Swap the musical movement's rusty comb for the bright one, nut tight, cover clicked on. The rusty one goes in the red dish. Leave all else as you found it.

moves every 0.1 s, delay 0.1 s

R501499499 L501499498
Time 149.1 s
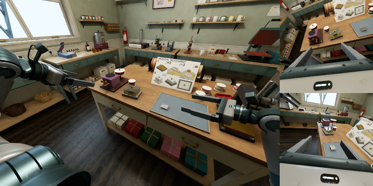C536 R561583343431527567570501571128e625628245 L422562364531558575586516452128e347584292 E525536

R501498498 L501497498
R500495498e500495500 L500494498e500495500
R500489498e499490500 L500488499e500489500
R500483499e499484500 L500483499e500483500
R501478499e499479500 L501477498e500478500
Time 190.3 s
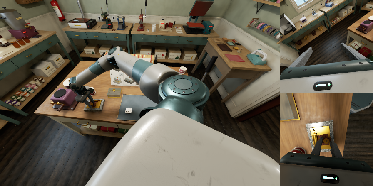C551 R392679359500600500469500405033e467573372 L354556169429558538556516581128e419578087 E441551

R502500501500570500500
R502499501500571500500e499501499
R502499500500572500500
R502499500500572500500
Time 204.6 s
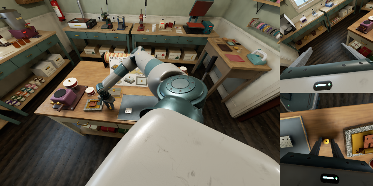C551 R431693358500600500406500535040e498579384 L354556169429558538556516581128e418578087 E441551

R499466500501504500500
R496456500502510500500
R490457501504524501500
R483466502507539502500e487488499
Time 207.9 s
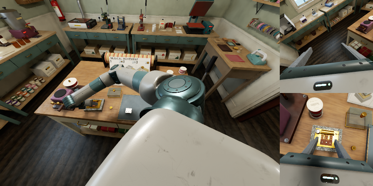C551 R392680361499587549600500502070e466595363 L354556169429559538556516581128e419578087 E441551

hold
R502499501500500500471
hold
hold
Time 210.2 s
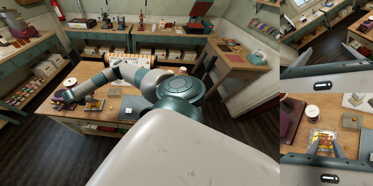C551 R398670364500588548600501499053e473591369 L354556169429559538556515581128e419578087 E441551

R565495527498509501500e555492529
R567496527498510501500e557490527
R568496527497510501500
R568496527497510501500
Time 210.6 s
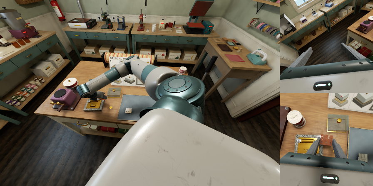C551 R419669372503589546599503489053e491588379 L354556169429558538556516581128e418578087 E441551

R567495528497510501500
R567495527497510501500
R568495527497511501500
R567495527497514501500e560481508
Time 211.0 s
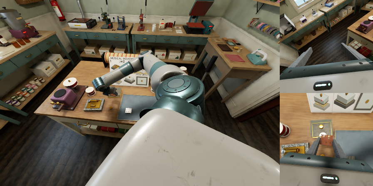C551 R441667382506591542597504477053e513584386 L354556169429558538556516581128e418578087 E441551

R567494527497517501500e557479505
R567494527496521501500e555476503
R568494527496525501500
R568494527496528500500
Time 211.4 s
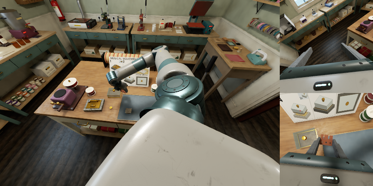C551 R461666390511592538593504463053e533577388 L354556169429558538556516581128e418578087 E441551

R568493527496531499500
R568492527497534498500
R567492526498536498500
R568493526500536497500
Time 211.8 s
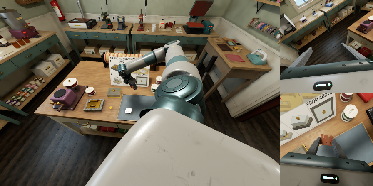C551 R487664400524594526572501430053e550570387 L353556169429558538556516581128e418578087 E441551

R568494525501534496500
R569497524501530495500
R569499523502526495500
R569502522502521495500
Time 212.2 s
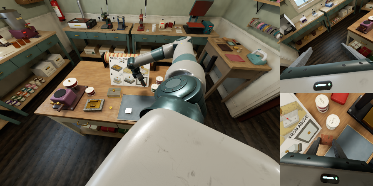C551 R509662409535593514538499408053e561564384 L353556169429558538556516581128e418578087 E441551

R569504521502516496500
R569507519502512497500
R569508519502509498500
R568510518501506498500
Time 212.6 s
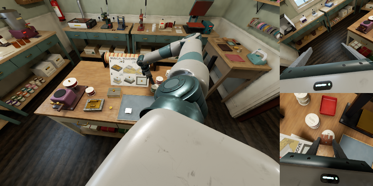C551 R533664416542591507517499401053e570559381 L353556169429558538556516581128e418578087 E441551

R568512517501504499500
R567513517
R568514516
R567514516
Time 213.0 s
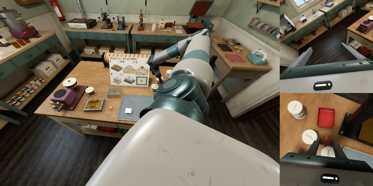C551 R556669423544590505511500401053e577554377 L353556169429558538556516581128e418578087 E441551

R567514516
R563513515
R557512514
R547511511
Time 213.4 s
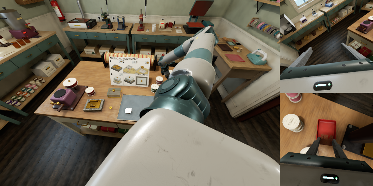C551 R578674428544590505511500401053e579552376 L353555169429558538556516581128e417578087 E441551

R537511508
R523512504
R512513502
R504509500
